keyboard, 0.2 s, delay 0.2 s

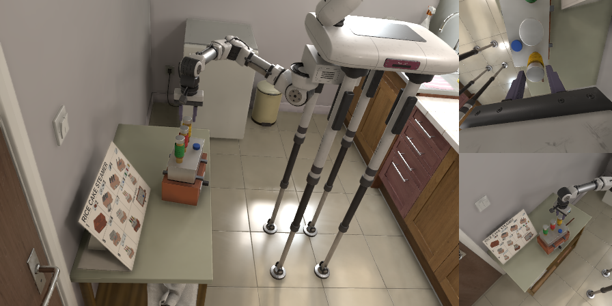R -74 804 1203, 0 100 0, -100 0 -5, 42. Base. Camera 1113, 8 62 78, 99 -12 0

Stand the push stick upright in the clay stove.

> a1 r13 w14 k1
